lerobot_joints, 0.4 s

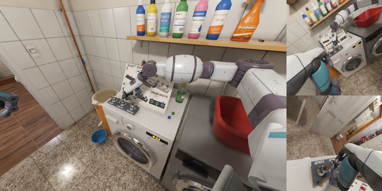R joints 115 73 -90 114 95 -49 -34, 682 -300 107, 22 -9 -97, 39 92 0, 8, tips 25 37 133, 27 75 135, 9 56 79. L joints 103 59 -46 120 104 -84 -8, 581 180 318, 0 1 -100, -35 94 1, 28, tips 24 -24 133, 25 -92 135, 9 -54 93. Torso joints 412. Base. Head -37 37. Camera 215 -52 528, 64 -48 -60, -60 -80 0
{"right_j1.pos": 115.4, "right_j2.pos": 72.8, "right_j3.pos": -89.9, "right_j4.pos": 113.9, "right_j5.pos": 94.9, "right_j6.pos": -48.6, "right_j7.pos": -33.6, "right_grip.pos": 7, "right_thumb_x.pos": 24.8, "right_thumb_y.pos": 36.6, "right_thumb_z.pos": 133.1, "right_index_x.pos": 27.0, "right_index_y.pos": 75.1, "right_index_z.pos": 135.3, "right_middle_x.pos": 8.5, "right_middle_y.pos": 55.7, "right_middle_z.pos": 79.0, "left_j1.pos": 103.2, "left_j2.pos": 58.5, "left_j3.pos": -45.7, "left_j4.pos": 120.1, "left_j5.pos": 104.0, "left_j6.pos": -84.2, "left_j7.pos": -7.7, "left_grip.pos": 24, "left_thumb_x.pos": 24.0, "left_thumb_y.pos": -24.3, "left_thumb_z.pos": 133.5, "left_index_x.pos": 24.6, "left_index_y.pos": -91.6, "left_index_z.pos": 134.8, "left_middle_x.pos": 8.6, "left_middle_y.pos": -54.4, "left_middle_z.pos": 92.5, "t1.pos": 412.2, "forward.pos": 0.0, "left.pos": 0.0, "turn_left.pos": 0.0, "pan.pos": -36.7, "tilt.pos": 36.9}

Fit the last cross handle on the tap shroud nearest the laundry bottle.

{"right_j1.pos": 115.6, "right_j2.pos": 73.5, "right_j3.pos": -92.8, "right_j4.pos": 117.5, "right_j5.pos": 84.0, "right_j6.pos": -45.6, "right_j7.pos": -18.7, "right_grip.pos": 0, "right_thumb_x.pos": 26.5, "right_thumb_y.pos": 46.7, "right_thumb_z.pos": 129.3, "right_index_x.pos": 28.5, "right_index_y.pos": 65.9, "right_index_z.pos": 130.9, "right_middle_x.pos": 8.6, "right_middle_y.pos": 55.8, "right_middle_z.pos": 79.0, "left_j1.pos": 103.1, "left_j2.pos": 58.5, "left_j3.pos": -45.8, "left_j4.pos": 120.1, "left_j5.pos": 103.9, "left_j6.pos": -84.2, "left_j7.pos": -7.7, "left_grip.pos": 24, "left_thumb_x.pos": 24.1, "left_thumb_y.pos": -24.3, "left_thumb_z.pos": 133.5, "left_index_x.pos": 24.4, "left_index_y.pos": -91.7, "left_index_z.pos": 135.6, "left_middle_x.pos": 8.6, "left_middle_y.pos": -54.7, "left_middle_z.pos": 92.2, "t1.pos": 413.2, "forward.pos": 0.1, "left.pos": 0.2, "turn_left.pos": 0.0, "pan.pos": -36.6, "tilt.pos": 36.8}
